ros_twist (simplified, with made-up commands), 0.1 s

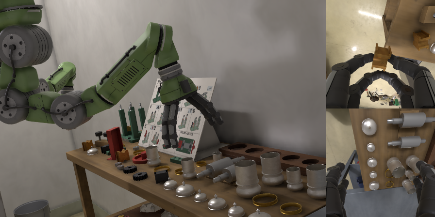R 380 -499 184, 14 -15 -98, 99 1 14, 126, tips 18 -74 147, 18 74 147, -18 74 147, -18 -74 147. L 348 506 112, -23 -6 -97, 21 -98 1, 19, tips 18 17 145, 18 -18 145, -18 -4 145, -18 5 145. Base. Camera -191 -1384 430, 48 86 -16, 85 -50 -17

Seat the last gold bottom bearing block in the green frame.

right_twist: {linear: {x: 0.000, y: 0.000, z: 0.000}, angular: {x: 0.00, y: 0.00, z: 0.00}}
right_gripper: {position: 0.126}
right_thumb: {thumb_x: 0.000, thumb_y: 0.000, thumb_z: 0.000}
right_index: {index_x: 0.000, index_y: 0.000, index_z: 0.000}
right_middle: {middle_x: 0.000, middle_y: 0.000, middle_z: 0.000}
right_ring: {ring_x: 0.000, ring_y: 0.000, ring_z: 0.000}
left_twist: {linear: {x: 0.001, y: -0.014, z: -0.006}, angular: {x: 0.01, y: 0.00, z: -0.03}}
left_gripper: {position: 0.004}
left_thumb: {thumb_x: 0.000, thumb_y: 0.000, thumb_z: 0.000}
left_index: {index_x: 0.000, index_y: 0.000, index_z: 0.000}
left_middle: {middle_x: 0.000, middle_y: 0.000, middle_z: 0.000}
left_ring: {ring_x: 0.000, ring_y: 0.000, ring_z: 0.000}
cmd_vel: {linear: {x: 0.000, y: 0.000}, angular: {z: 0.00}}
